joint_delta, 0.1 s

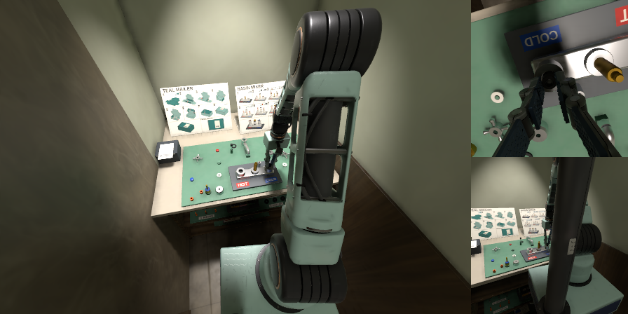R joints 5 32 -7 111 6 37 -22, 481 -82 103, 0 0 -100, -12 99 0, 19. Torso joints 399. Base. Camera -2 129 712, 66 -5 -75, -8 -100 0

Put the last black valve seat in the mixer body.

R500502500500500499500490
